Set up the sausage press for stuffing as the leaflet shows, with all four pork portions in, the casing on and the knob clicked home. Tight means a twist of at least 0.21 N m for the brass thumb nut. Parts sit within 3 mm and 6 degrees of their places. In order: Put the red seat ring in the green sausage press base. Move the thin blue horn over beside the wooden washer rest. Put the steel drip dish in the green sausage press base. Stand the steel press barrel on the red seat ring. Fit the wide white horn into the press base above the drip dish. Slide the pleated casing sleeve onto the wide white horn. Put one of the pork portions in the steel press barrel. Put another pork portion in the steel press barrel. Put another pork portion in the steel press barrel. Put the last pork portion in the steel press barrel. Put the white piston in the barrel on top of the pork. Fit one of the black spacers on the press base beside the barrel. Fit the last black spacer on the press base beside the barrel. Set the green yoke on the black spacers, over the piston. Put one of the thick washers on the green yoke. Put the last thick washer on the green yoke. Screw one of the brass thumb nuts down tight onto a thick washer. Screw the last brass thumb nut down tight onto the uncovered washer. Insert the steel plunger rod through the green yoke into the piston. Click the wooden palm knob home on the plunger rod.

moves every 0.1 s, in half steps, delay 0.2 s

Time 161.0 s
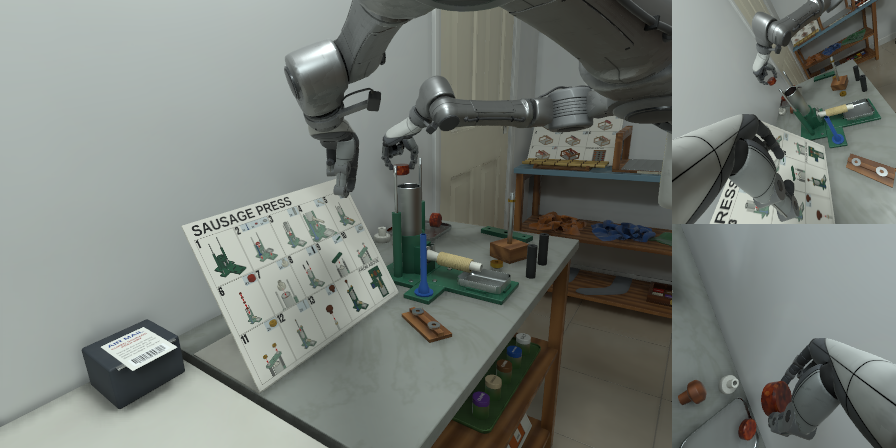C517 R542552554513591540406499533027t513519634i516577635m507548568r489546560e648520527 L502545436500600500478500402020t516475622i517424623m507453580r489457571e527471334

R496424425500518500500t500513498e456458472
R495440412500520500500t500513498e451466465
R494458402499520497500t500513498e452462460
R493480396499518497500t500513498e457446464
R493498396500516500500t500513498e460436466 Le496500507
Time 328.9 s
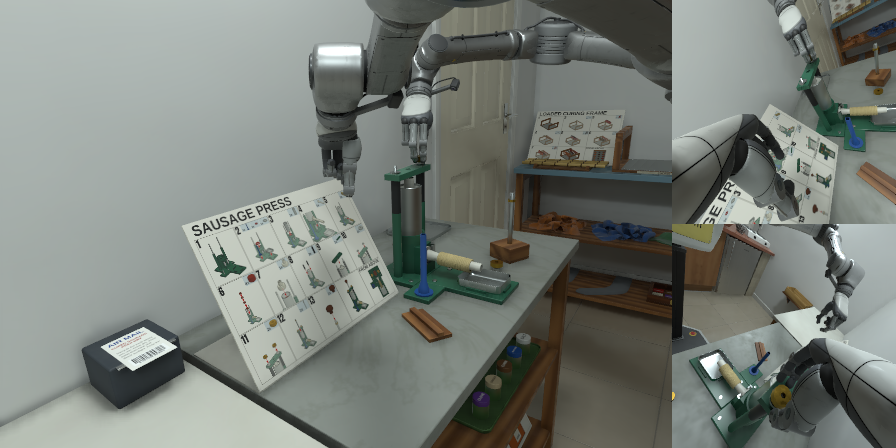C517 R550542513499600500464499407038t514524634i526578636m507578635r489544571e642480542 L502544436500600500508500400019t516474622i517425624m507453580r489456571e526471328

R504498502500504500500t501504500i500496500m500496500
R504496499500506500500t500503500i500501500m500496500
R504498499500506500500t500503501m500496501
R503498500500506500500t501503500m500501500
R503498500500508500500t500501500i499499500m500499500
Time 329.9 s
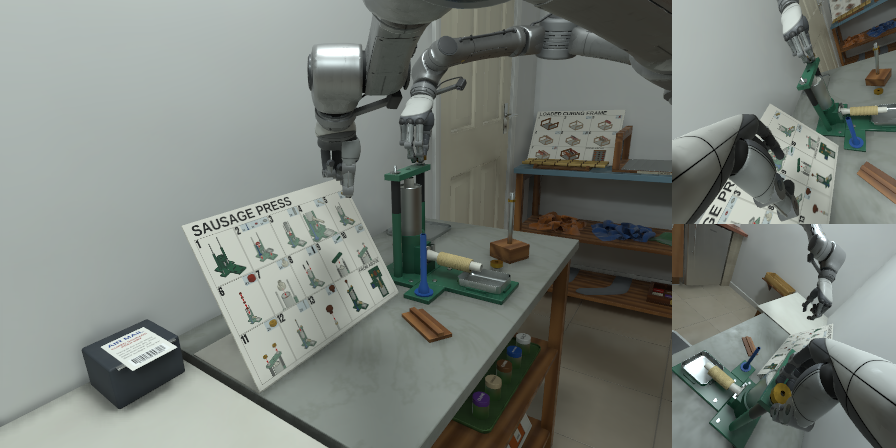C517 R549542513501600500442500419026t515530634i525572635m507572635r489544569e646476543 L501545436501600500508500400019t516474622i517425624m507453580r489456571e526471328

R504496499501572502500t500509498i499495499m500495498r500500497
R504496499501556502500t500511498i499494499m500494498r500500497
R503496500501550502500t501512497r500501497
R504496499501548502500t501512497r500501497e486446463
R506500498500556500500t500507498i499496499m500497499r500501497e507516512
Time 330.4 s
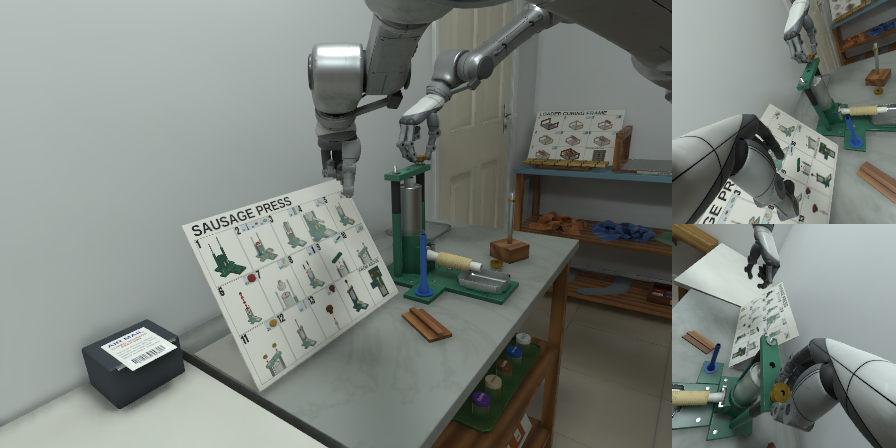C517 R549542513501600500405501469024t515531634i526571635m507571635r489544565e651454536 L501545436501600500508500400019t516474622i517425624m507453580r489456571e526471328

R504500499498576501500t500508497i499495498m500495498
R504498502500592503500t500510497i499494498m500494498r500501498
R503498500502602503500t500511497i499493498
R502496499501606502500t500510497i498492498r500502499
R502498499500606500500t500511497i498492498m500494498e418484447
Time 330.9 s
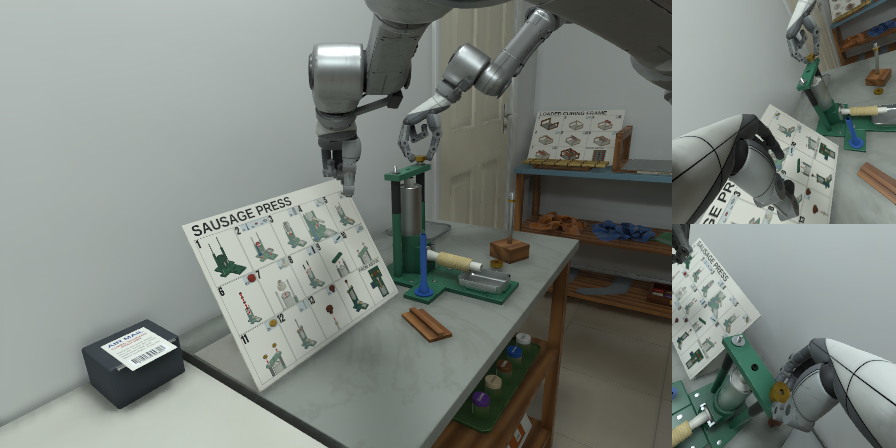C517 R550542513500600499407500536023t516532633i526572635m507571635r489545561e651454536 L502544436501600500508500400019t516474622i517425624m507453580r489456571e526471329

R501498502502608499500t501512497
R501496502502608499500t501513497m500496498e408488427
R503496500502608499500t501514497
R503498500502606496500t501515496i500495499m499497499e416508428
R503498500502600496500t501515496e423510428
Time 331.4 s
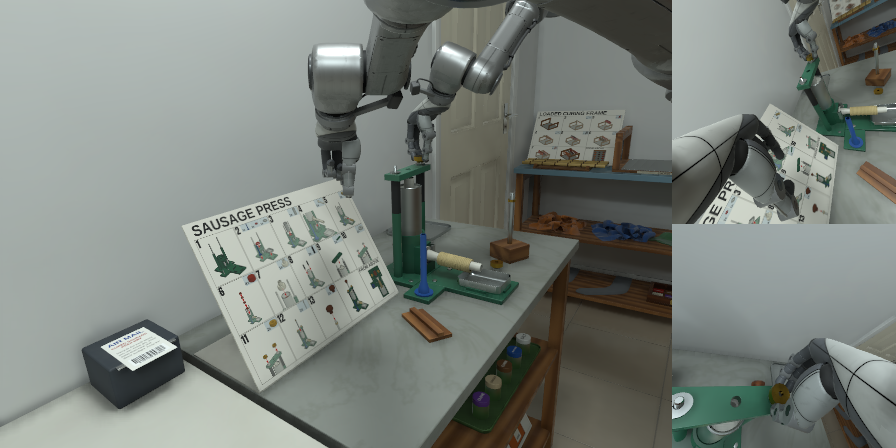C517 R549542513499600499480500598024t515530634i525570635m507569634r489547560e631451523 L502545436501600500508500400019t516474622i517425624m507453580r489456571e526471329

R503498500502582499500t501515496
R504498502502558499500t501514496m500498499
R504498502499530498500t501515496
Rt501515496
Rt501515496
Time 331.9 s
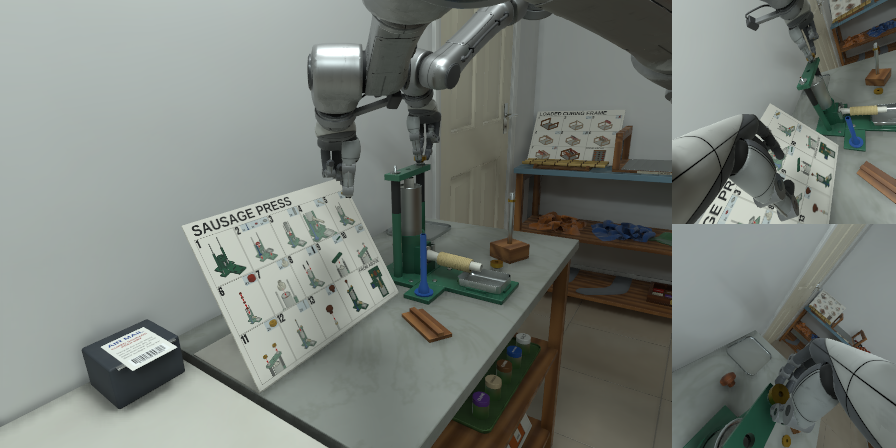C517 R549542513500600501550499586023t515529634i526570635m506568634r489547560e616453509 L501545436501600500508500400019t516474622i517425624m507453580r489456571e526471329

Rt501515497
Rt501510498i499497499m500499500
R504496502t500502500i500499500
R504496502500486500500t500499500i500501500m500501500
R502498503500446500500e526484517
R504500502497408500500t500500499i500502500m500502500
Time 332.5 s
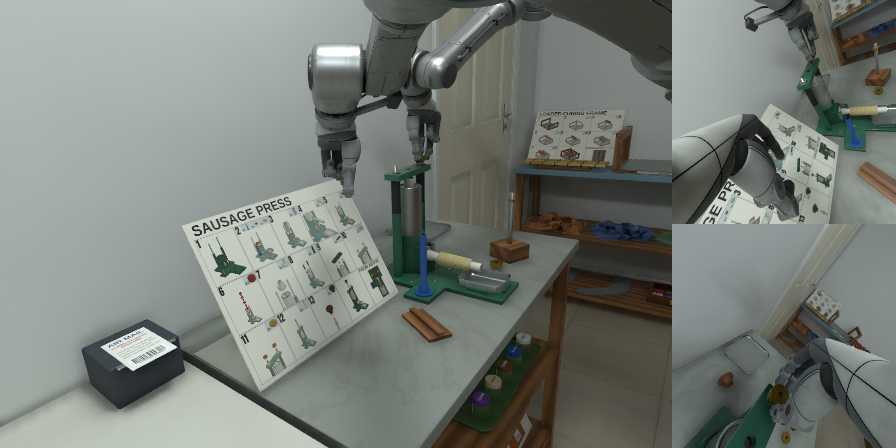C517 R549542513500600501551499586025t515528635i526570635m506569635r489547560e615454509 L501545436501600500508500400019t516474622i517425624m507453580r489456571e526471329

R507500499497392500500t500500499i500502500
R507500499498390501500t500498499i500504500m500504500e573492565
R504500499498388501500t499496500i500505500m500506500r500498504
R503500498497388500500i500505500m500506500r500497507e585516573
R504502499497388500500t500499500r500497507
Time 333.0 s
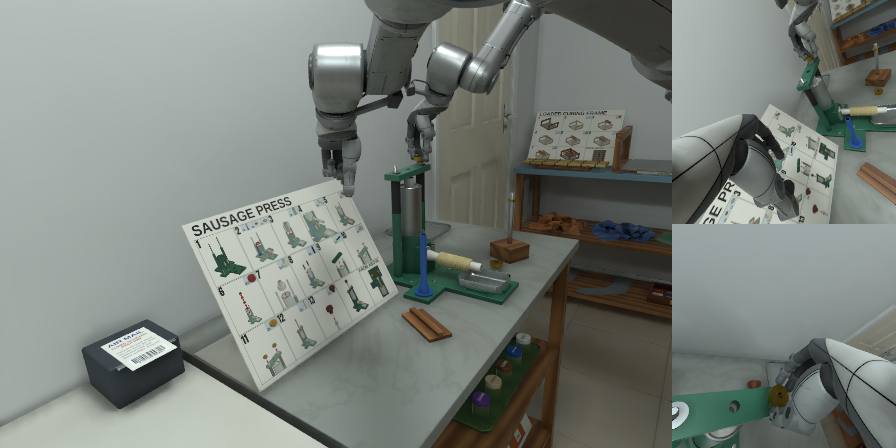C517 R549542513500600501467499594031t514525634i526573635m506572634r489547560e629449520 L502544436501600500508500400019t516474622i517425624m507453580r489456571e526471329

R506500501498388501500r500499506e580524560
R506498501497388502500t500501500m500501501r500499504
R506498501496396501500r500500503
R503498500497422502500r500500502e511474489
R501496502497446502500
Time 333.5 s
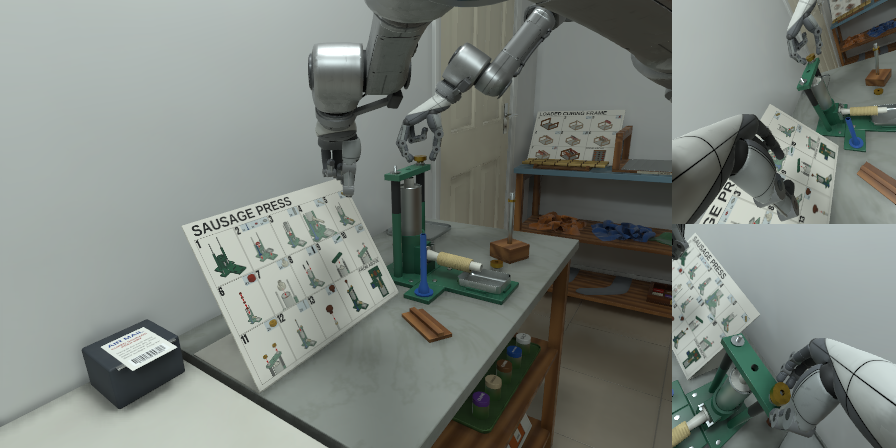C517 R550542513501600501402501520038t514523634i526577635m506577635r489543570e649453535 L502544436501600500508500400019t516474622i517425624m507453580r489456571e526471329

R501494502498456501500e480464468
R500494500500458503500e492512503
R500498500498456501500
R504502502499444498500
R507498502500430500500
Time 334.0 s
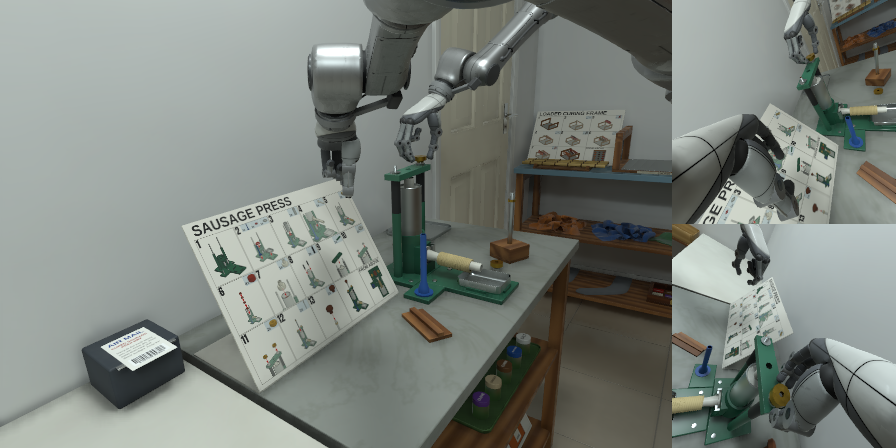C517 R549542513499600500405500470038t514524634i526577635m506578635r489544571e650447532 L501545435501600500508500400019t516474622i517425624m507453580r489456571e526471329

R506498501500422500500
R504498499499410498500e449596512
R502498496499406498500
R502498496499440498500
R503500500499478498500
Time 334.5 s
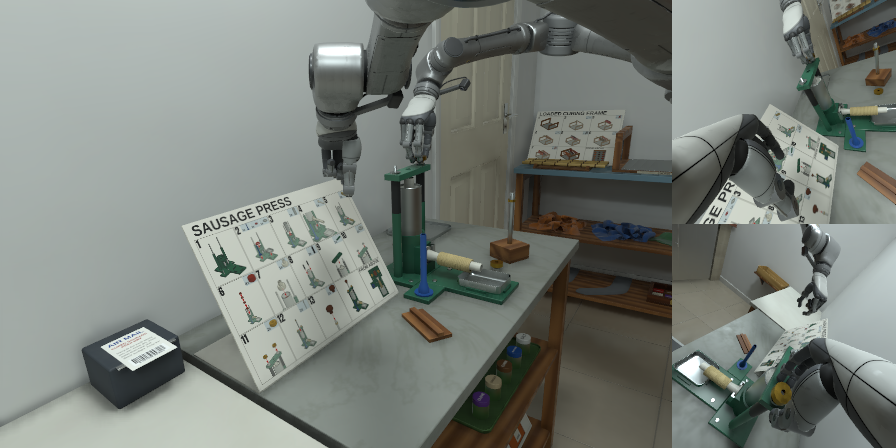C517 R550542513499600500448500415038t514524634i526577635m506578636r489544571e648474543 L502544436500600500508500400019t516474622i517425624m507453580r489456571e526471328

hold
hold
hold
Ri500501500m500499500
R502500499500502500500t501503500i500497500m500496500
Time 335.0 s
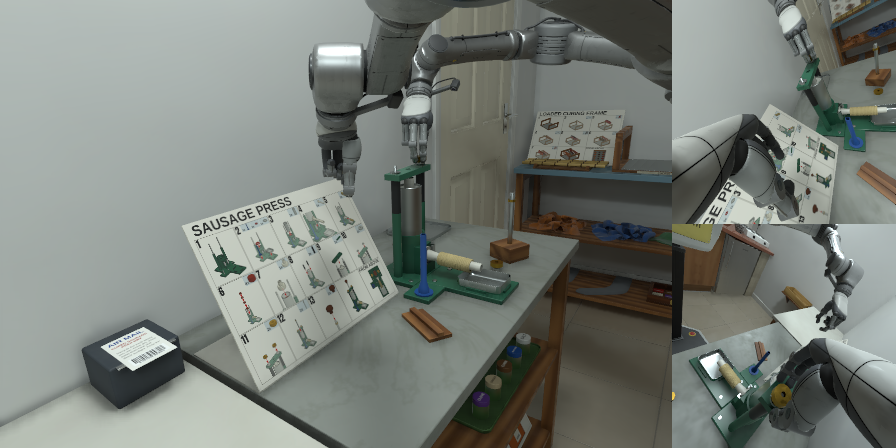C517 R550542513500600499464499407038t514524634i526577635m506578636r489544571e642480542 L502544436500600500508500400019t516474622i517425624m507453580r489456571e526471328

R503498500500504500500t501505500i500496500m500495500
R503498500500506500500m500495500
Rt501504500i500496500m500495499
R503498498500504500500t501503500i500496500m500495499
R504498499500506500500t501503500m500499499
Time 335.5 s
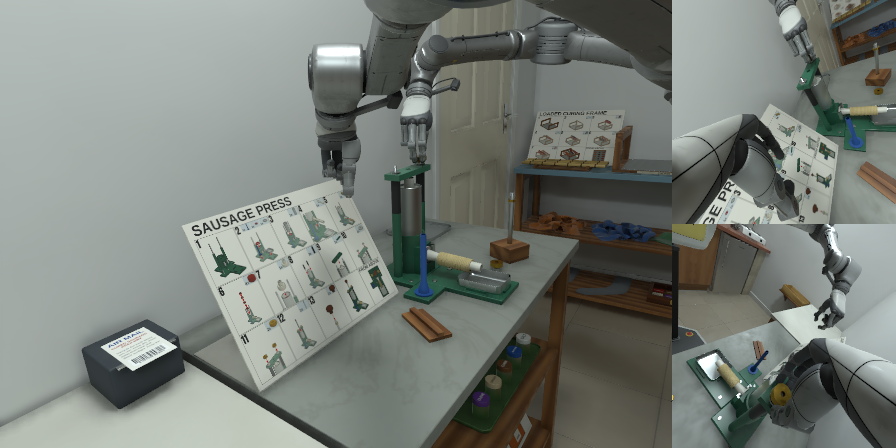C517 R549542513500600499461499408029t515528634i526574635m506573636r489544571e642480542 L502545436501600500508500400019t516474622i517425624m507453580r489456571e526471328

R503498500500508500500t500499500i500496500
R503498500500514500500t500501500i499500500m500499500
R504498499501532502500t500506498i499498499m500496499r500500499e518478504
R506498501501550502500t501512498i499497499m500495499r500500497
R506498501501568502500t501509498m500496499e536440497
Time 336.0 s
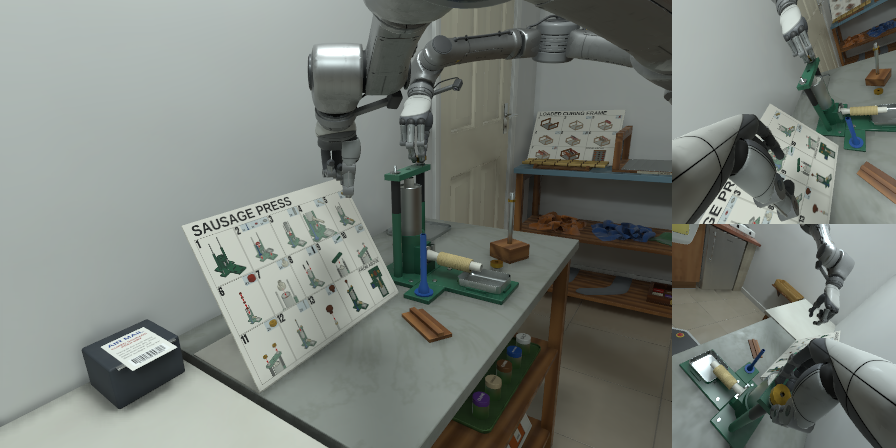C517 R549542513500600499452500412027t515528634i526571635m506571635r489544571e644479543 L501545436501600500508500400019t516474622i517425624m507453580r489456571e526471328

R503498500501582502500t501509498i500496499m500495498r500500497
R503498500501578502500t500510498i499495499m500494498r500500497e510398461
R502498499500562503500t501511497i499494499r500500497
R503498500500552503500t501513497m500493498r500500497
R504498499500548500500t501513497r500501497e486446463
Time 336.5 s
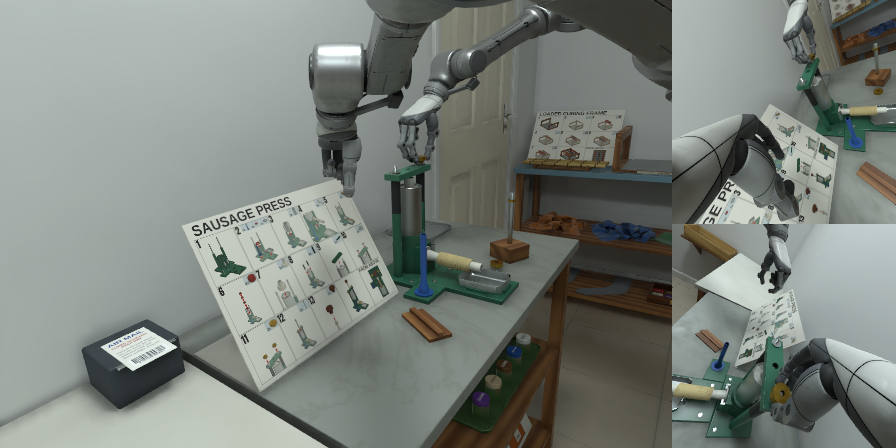C517 R549542513500600500409501459024t515530634i526571635m507571635r489544567e651459539 L502544436501600500508500400019t516474622i517425624m507453580r489456571e526471328

R506498498500552500500t500510498i499496499m500496499r500501497e505506506
R504500499500566500500t500510498m500495498r500501497
R506498501500580503500t500511497i499495498m500494497
R503498500500592503500t501512496i499493498m500493497r500501498
R502498499501602502500t500512497e443500473
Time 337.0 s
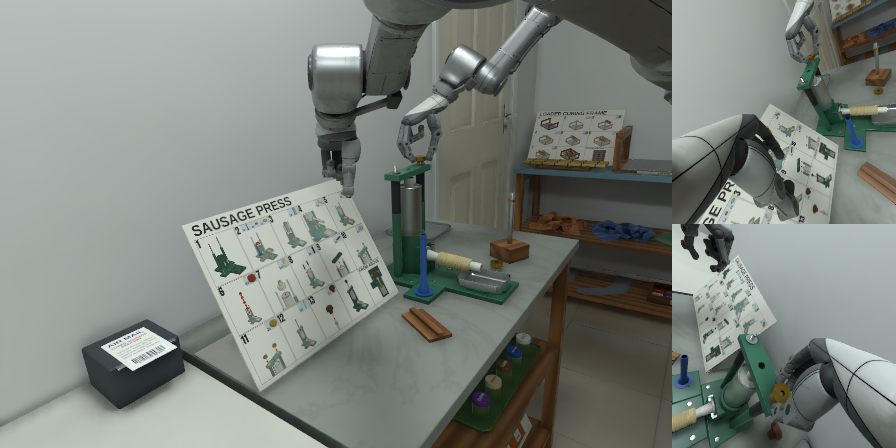C517 R549542513501600500401501512024t515531634i526571635m507571635r489545562e651450534 L502545436501600500508500400019t516474622i517425624m507453580r489456571e526471329

R502498499502606499500t500512497r500502499
R502498499502606499500t500512497e412480437
R503498500502606499500t500513497
R503498500503608498500t501513496i499495498e409496426
R503498500503608498500t501514496
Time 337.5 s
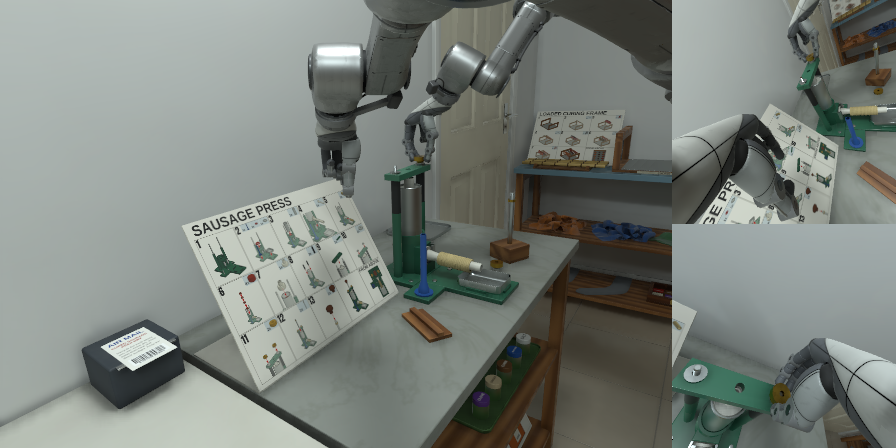C517 R549542513499600499452500588024t515530634i526570635m507569635r489547560e637450527 L501544436501600500508500400019t516474622i517425624m507453580r489456571e526471329

R503498500502608499500t501514496m500495498
R503498500500592497500t501514496i499496499e435524446
R504498499500570497500t501514496
R504496499500544497500t501515496
Rt501514496
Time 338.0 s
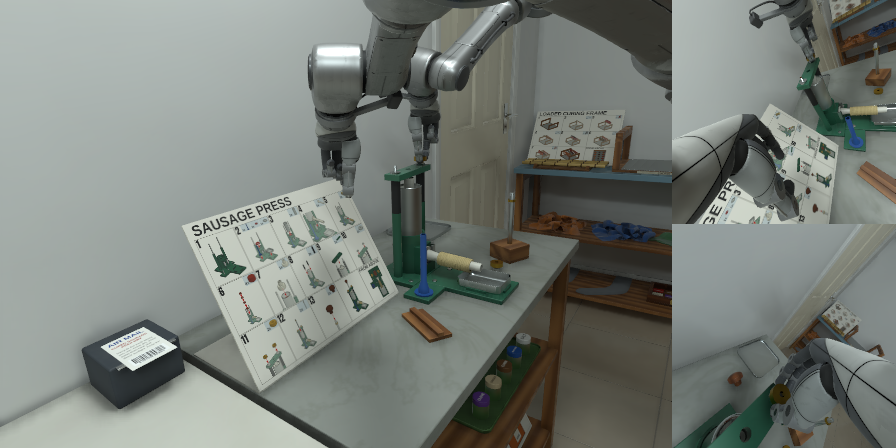C517 R549542513499600500540500592024t515529634i525570634m507569635r489547560e618452511 L501545436501600500508500400019t516474622i517425624m507453580r489456571e526471329

Rt501514496
Rt501514497i500495499
Rt500513497i500496499m499496498
R504496502t500506499i500498500m500498500
R504494502t500500499i499500500m501500500
R504494502499468498500t500499500i499501500m501501500
R504498502499424498500
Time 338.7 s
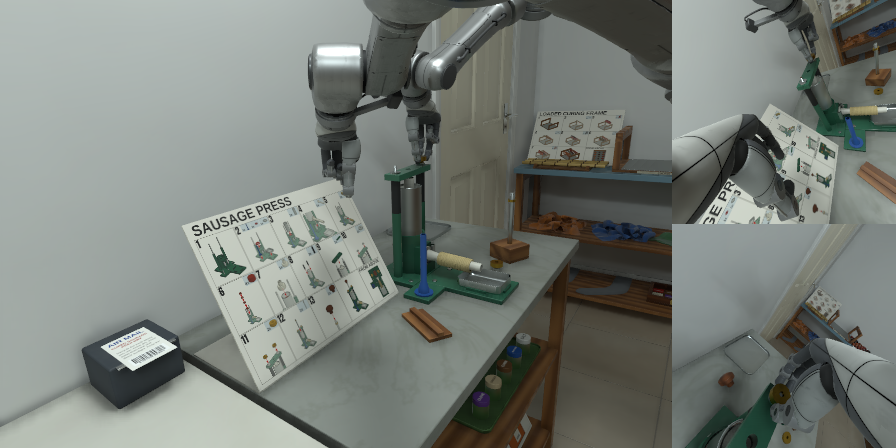C517 R549542513500600501552499586024t515529634i526570635m506569635r489547560e615454508 L502544436501600500508500400019t516474622i517425624m507453580r489456571e526471329

R506500501498396501500t500501500i500502500m500501500e558480548
R506500498498390501500t500499500i500503500m500502500
R508500497497388500500t500497500i500504500m500504500
R507500499497388500500t500497499e584510574
R506502501498388501500t500498500i500503500m500504500r500498504
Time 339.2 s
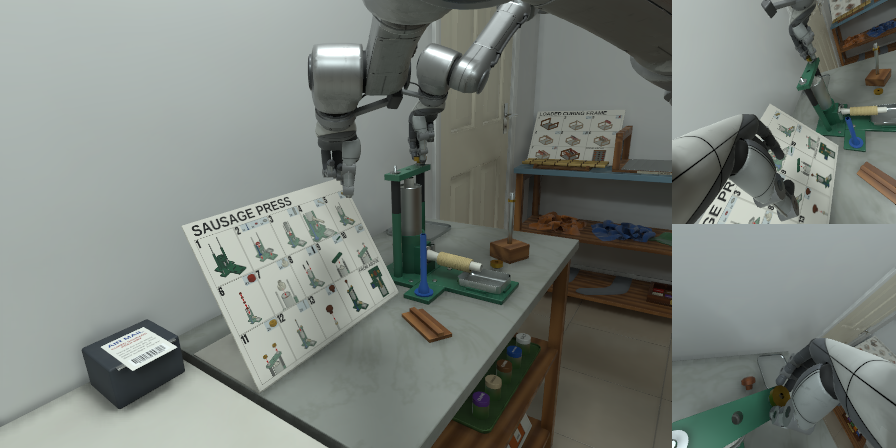C517 R549542513500600501487499599029t515526634i525572635m507571635r489547560e627449517 L502544436501600500508500400019t516474622i517425624m507453580r489456571e526471329

R504500499498388501500i501502500m499503500r500499505e582526566
R506500501498390501500i501502500m499503500r500499506
R506498501496390501500r500499506e555508531
R504498502496410501500r500499505
R501496502497436502500r500498504e497464477
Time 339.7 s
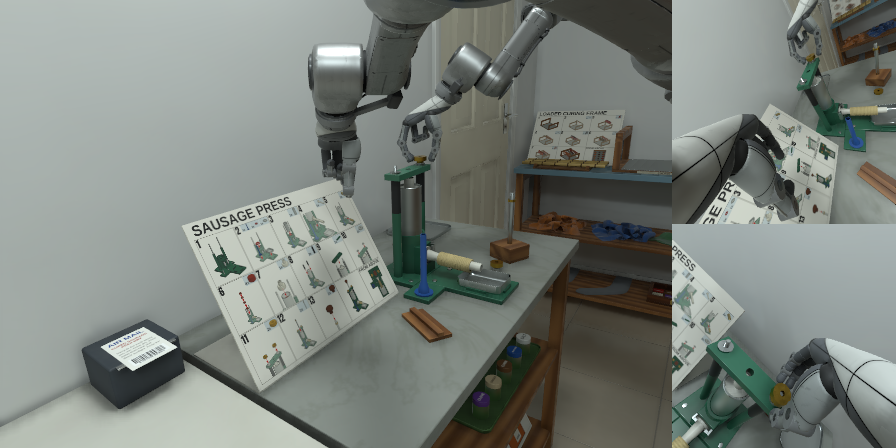C517 R549542513501600501408500539037t514524634i526576635m507577635r489546565e648453534 L502545436501600500508500400019t516474622i517425624m507453580r489456571e526471329

R501496502497454502500
R500494503500460503500e483480478
R501496502501460502500r500500501
R504502499500450500500
R506500501499436498500
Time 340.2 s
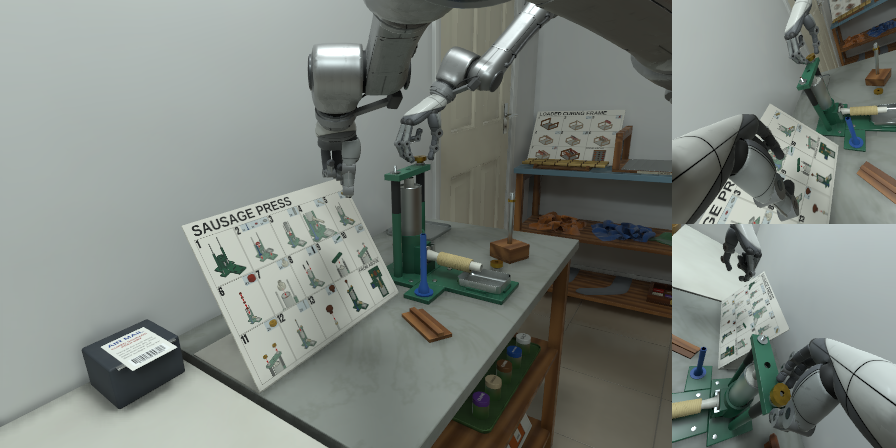C517 R549542513500600500402500479038t514524634i526577635m506578635r489543571e649446530 L501545436501600500508500400019t516474622i517425624m507453580r489456571e526471329

R505500503499426498500
R504498499499414498500
R502498496499400498500
R502498496499420498500
R503498498499462498500
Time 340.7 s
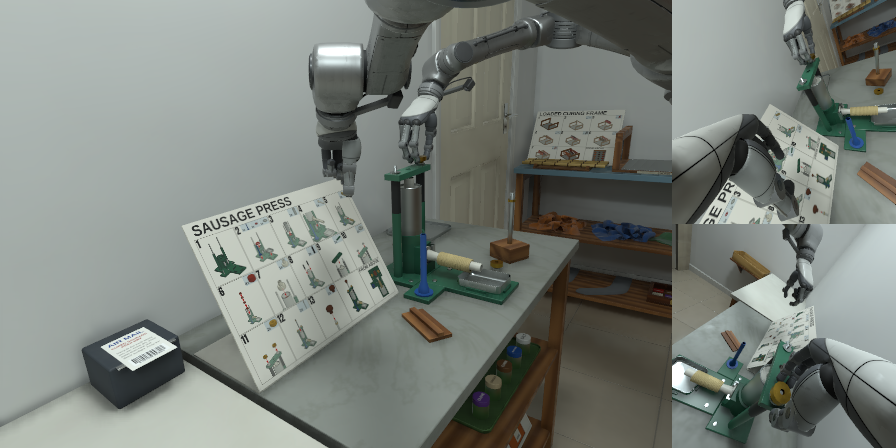C517 R549542513500600501433500426038t514524634i526577635m506578635r489544571e649472543 L502544436500600500508500400019t516474622i517425624m507453580r489456571e526471329

R506498501
hold
hold
hold
R500500500500502500500t500502500m500499500
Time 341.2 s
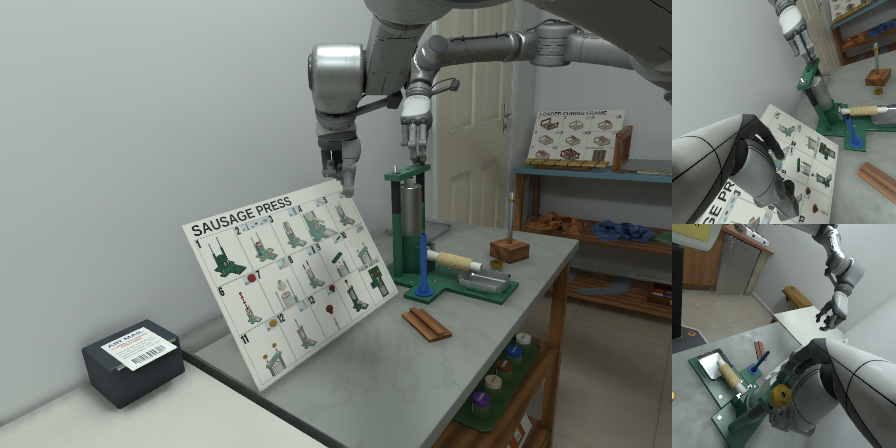C517 R550542513500600500463500407038t514524634i526577635m506578635r489544571e642481542 L502544436501600500508500400019t516474622i517425624m507453580r489456571e526471328

R502498499500504500500t501505500i500497500m500496500
R504498499500504500500
R504498502500504500500t501504500i500497500m500496500e498494497
R503500500500506500500t501504500i500497500m500496500
R503498500500506500500i500497500m500496500
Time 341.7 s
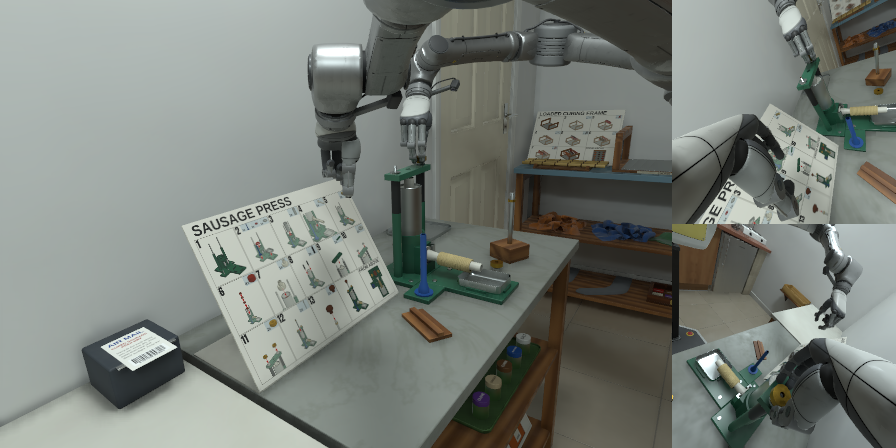C517 R549542513500600500461500408031t515528634i526575635m506575635r489544571e642481542 L501545436501600500508500400019t516474622i517425624m507453580r489456571e526471328

R504498499500508500500t500499500i500497500m500496500
R504498499500514500500i500497500m500501500
R504498499500530500500i500496500
R503498500501550502500t500501500i500501500m501500500
R504498502501568502500t501507499i499500500m500496499r500500499e537442499
